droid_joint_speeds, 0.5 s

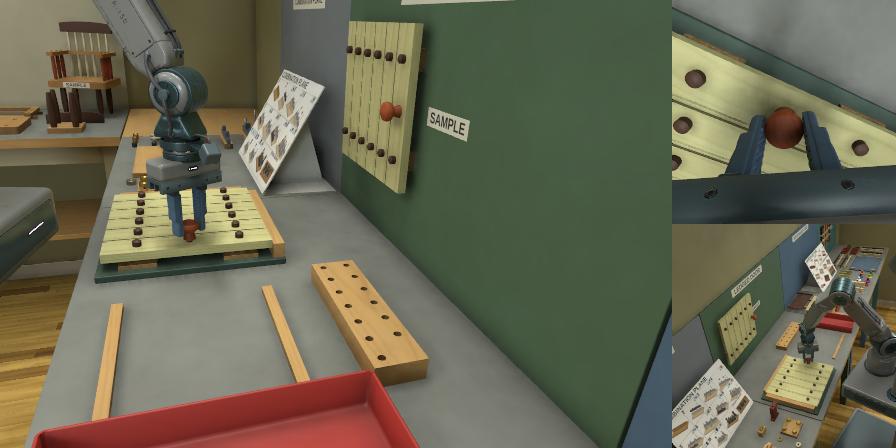R joints -53 32 -40 129 39 32 30, 425 120 882, 0 0 -100, -74 -68 0, 32. Torso joints 526. Base. Camera 581 -661 1212, 11 92 -38, 99 -10 5

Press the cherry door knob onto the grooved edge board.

[0.06, 0.05, 0.07, -0.01, 0.06, -0.05, -0.05, 0.87, -0.001, 0.000, 0.000, 0.000]
